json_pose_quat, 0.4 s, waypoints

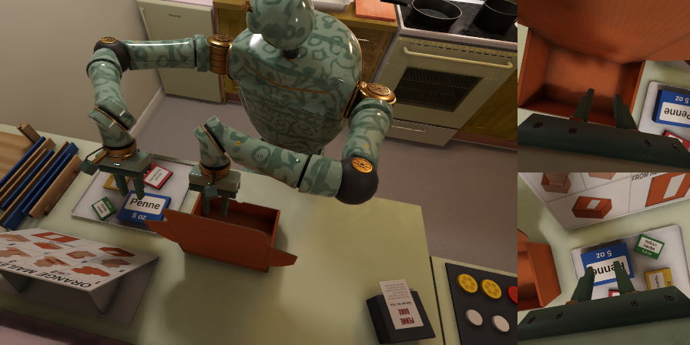R 646 -217 107, 31 11 -94, 28 -96 -2, 35. L 583 0 106, 31 10 -94, 28 -96 -1, 35. Base. Camera 805 220 711, -52 -25 -82, -47 88 4
{"right": {"position": [0.646, -0.217, 0.107], "rotation": [0.033, -0.977, -0.137, -0.163], "gripper": 0.035}, "left": {"position": [0.583, 0.000, 0.106], "rotation": [0.028, -0.976, -0.140, -0.164], "gripper": 0.035}, "base": [0.000, 0.000, 0.000]}

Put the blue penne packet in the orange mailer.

{"left": {"position": [0.583, 0.001, 0.106]}, "base": [0.016, -0.051, 0.002]}
